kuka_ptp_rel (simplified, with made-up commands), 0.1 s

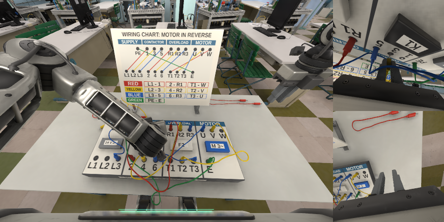R joints 100 75 -94 100 -87 95 -155, 412 -400 215, 0 0 -100, 0 -100 0, 21. L joints 91 12 -123 127 -140 97 140, 375 77 90, 66 19 -72, -28 96 0, 12. Torso joints 428. Base. Head 0 50. Camera 117 0 497, 64 0 -77, 0 -100 0

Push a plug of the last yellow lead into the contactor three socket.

L: PTP_REL {A1 -0.28, A2 -0.10, A3 -0.24, A4 -0.28, A5 -0.30, A6 -0.12, A7 0.07}
L: GRIP(0.3)
